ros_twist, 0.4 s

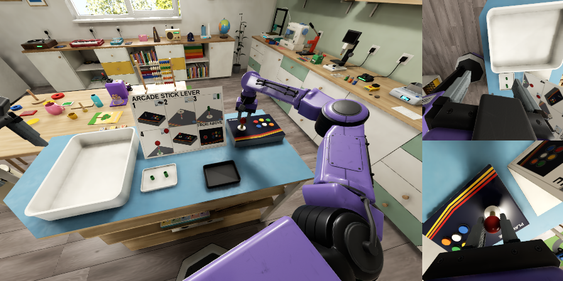R 573 -443 102, 0 0 -100, 66 75 0, 33. L 469 268 322, 0 0 -100, 88 -48 0, 94. Head -26 47. Camera 122 -35 576, 61 -30 -73, -44 -90 0

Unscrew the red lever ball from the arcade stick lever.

right_twist: {linear: {x: 0.000, y: 0.000, z: 0.000}, angular: {x: 0.00, y: 0.00, z: 2.22}}
right_gripper: {position: 0.023}
left_twist: {linear: {x: 0.000, y: 0.000, z: 0.000}, angular: {x: 0.00, y: 0.00, z: 0.00}}
left_gripper: {position: 0.094}
head: {pan: 0.00, tilt: 0.00}
